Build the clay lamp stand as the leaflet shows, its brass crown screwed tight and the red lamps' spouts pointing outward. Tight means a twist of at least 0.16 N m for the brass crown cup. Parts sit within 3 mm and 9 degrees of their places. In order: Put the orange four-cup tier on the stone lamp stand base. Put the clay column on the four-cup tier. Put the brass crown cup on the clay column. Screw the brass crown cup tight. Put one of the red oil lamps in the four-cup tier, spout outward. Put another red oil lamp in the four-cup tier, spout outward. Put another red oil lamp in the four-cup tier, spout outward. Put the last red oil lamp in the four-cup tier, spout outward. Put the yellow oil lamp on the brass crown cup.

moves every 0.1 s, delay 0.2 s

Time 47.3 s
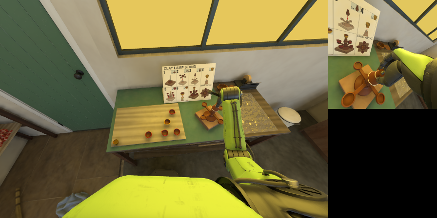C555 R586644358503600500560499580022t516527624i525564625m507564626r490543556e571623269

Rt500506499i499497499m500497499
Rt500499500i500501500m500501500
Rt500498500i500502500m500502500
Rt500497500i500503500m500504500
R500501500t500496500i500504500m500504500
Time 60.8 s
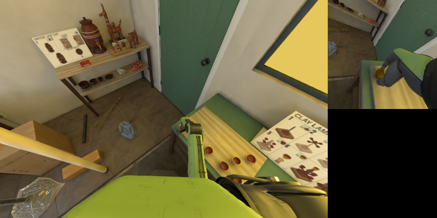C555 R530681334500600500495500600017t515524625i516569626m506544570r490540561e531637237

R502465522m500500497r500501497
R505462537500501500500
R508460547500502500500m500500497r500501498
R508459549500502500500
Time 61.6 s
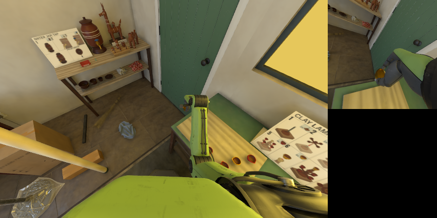C555 R535651360500600500498500600018t515524625i515569626m506544564r490542556e535632266

R509456531501503500500
R508464523501503500500
R506474515
R504481510501501500500
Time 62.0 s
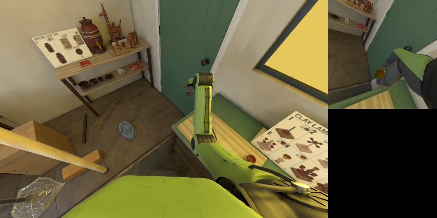C555 R539632375500600500503500600018t515524625i515569626m506545564r490542556e539621286

R502490505
hold
hold
R499507496499500500500t501510498i501490498m500500499r500501499
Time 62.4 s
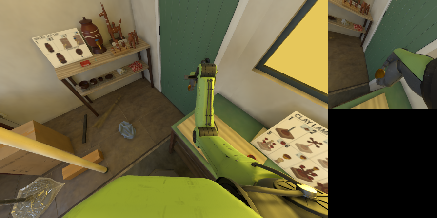C555 R540625379500600501504499600018t515524625i515569626m506545564r490542556e540616292

R498515491t500503499i500497499m500500499r500501500
R498525484500500500500t500499500i500501500m500500501r500499500
R497533477501499500500t500498500i500502500m500500501r500499501
R497542468t500497500i500503500
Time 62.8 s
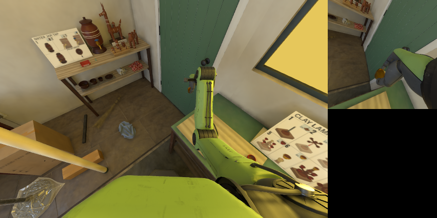C555 R540630376500600500504500600019t515523625i515570626m506545563r490543556e540617290

R496548460500498500500t500494500i500506500m500500501r500500502
R496549454500498499500t500487500i500513500m500499505r500499505
R496545451t500488500i500512500m500500506r500499505
R497539451500499500500m500500506r500499506
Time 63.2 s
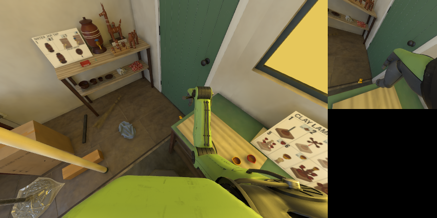C555 R538648362500600501502499600026t515519625i515575626m506545564r490542558e539628274

R497533453500499500500m500500505r500499505
R497524462m500499504
R498516473500499500500
R499510483
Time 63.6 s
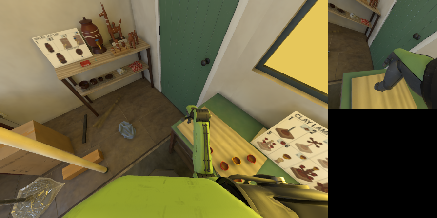C555 R537663342501600501501499600041t515508625i515585626m506544572r490540565e537636250

R499506489m500500501
R500504492
R500502495500500500500
R500501497
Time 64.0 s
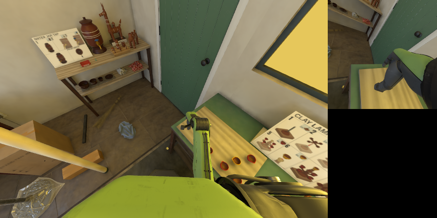C555 R536667335501600502500498600041t515508625i515585626m506543574r490540566e536637240

R500501498
hold
hold
hold
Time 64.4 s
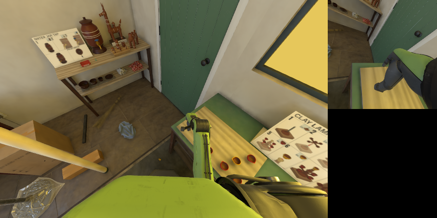C555 R536668334501600502500498600041t515508625i515585626m506543574r490540566e536637238

hold
hold
hold
hold
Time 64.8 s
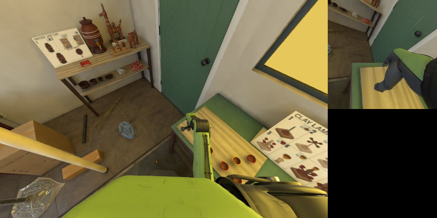C555 R536668334501600502500498600041t515508625i515585626m506543574r490540566e536637238

hold
hold
hold
hold
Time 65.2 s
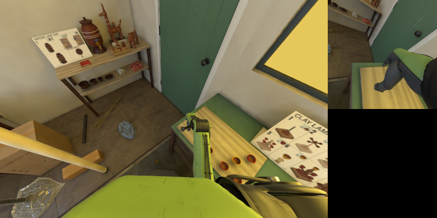C555 R536668334501600502500498600041t515508625i515585626m506543574r490540566e536637238

hold
hold
hold
B499500502
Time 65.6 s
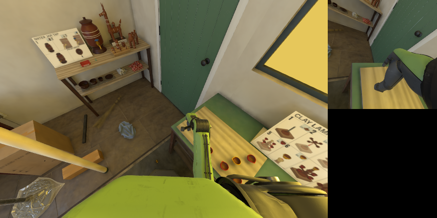C555 R537668334501600502500498600041t515508625i515585626m506543574r490540566e536637238

B492500510
B479500525
R499499499 B464499542
B452498556
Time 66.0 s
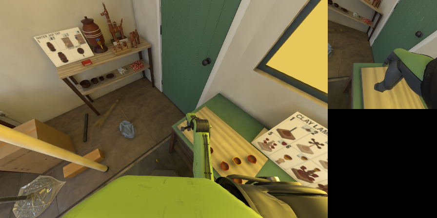C555 R536668333501600501500499600041t515508625i515585626m506543574r490540566e536637237

R498497496 B444497565
B440496570
R500500500 B440496571
B442496567
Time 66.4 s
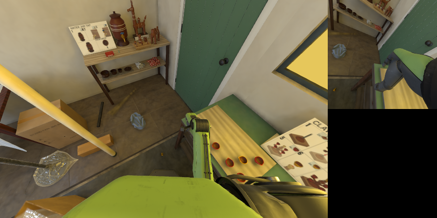C555 R536668334501600502500498600041t515508625i515585626m506543574r490540566e537637240

B449497558
B459498547
R501501501 B473499531
B487499515
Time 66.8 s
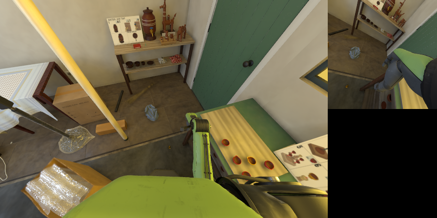C555 R536668334501600502500498600041t515508625i515585626m506543574r490540566e537637240

R501502503 B497499507
B501499511
B501499523
B500499534
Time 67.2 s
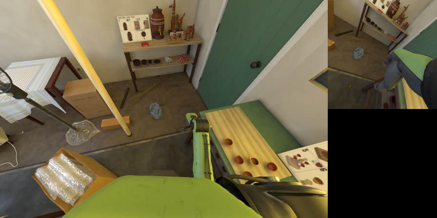C555 R536668334501600502500498600041t515508625i515585626m506543574r490540566e536637238

B500499543
B500499552
R499500501 B500499560
B500499567
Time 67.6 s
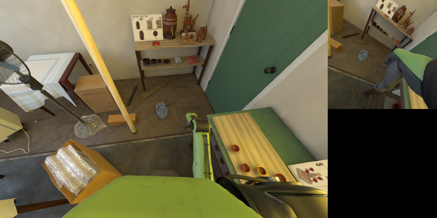C555 R536668334501600502500498600041t515508625i515585626m506543574r490540566e536637237

B500499572
B500499577
B500499580
R500500501 B500499583
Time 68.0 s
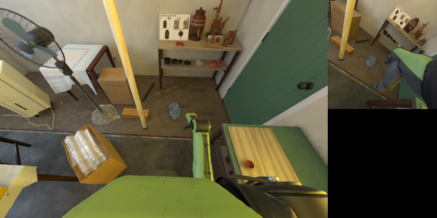C555 R536668334501600502500498600041t515508625i515585626m506543574r490540566e536637237

B501499583
B501499582
B501499580
B500499577
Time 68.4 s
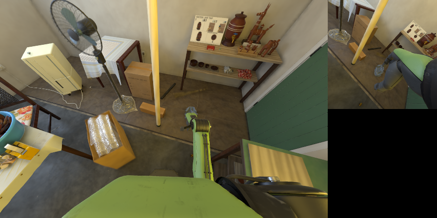C555 R536668334501600502500498600041t515508625i515585626m506543574r490540566e536637237

B500499571
B501499566
B501499558
B501499551
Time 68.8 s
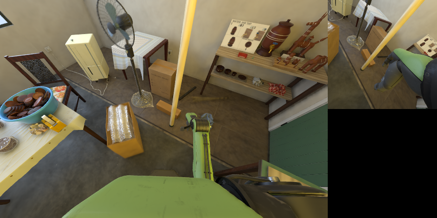C555 R536668334501600502500498600041t515508625i515585626m506543574r490540566e536637237

B501499541
R500500499 B501499532
B500499522
B500499511
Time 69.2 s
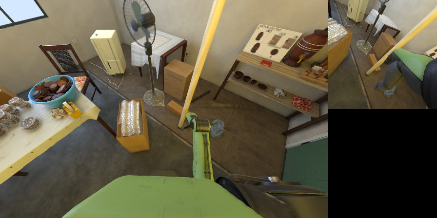C555 R536668334501600502500498600041t515508625i515585626m506543574r490540566e536637238

R501500499
hold
R500500500
hold
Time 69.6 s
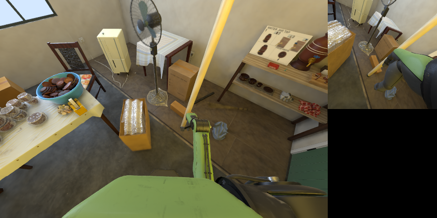C555 R537668334501600502500498600041t515508625i515585626m506543574r490540566e536637238

hold
R501500500t500498500i500502500
R505501501499503501500t500497500i500503500
R510503503498507502500
R517505504497512504500
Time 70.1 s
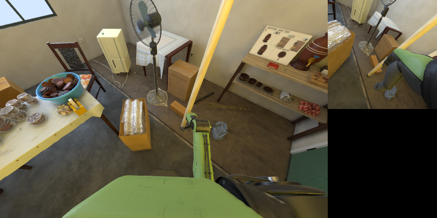C555 R537668334501600502500498600042t515508625i515586626m506543574r490540566e536637238

R523507504496517505500
R531509502495522506500
R537510501494526507500
R540511499494528506500
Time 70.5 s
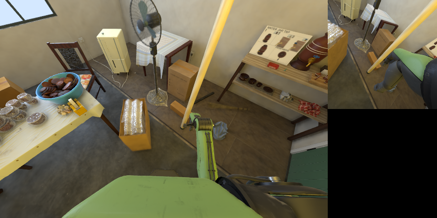C555 R543670335496600498517503599045t515505625i515588626m506543574r490540566e542637240

R542512496495529506500
R542513493496530505500
R541513490496530504500
R541513487496530503500
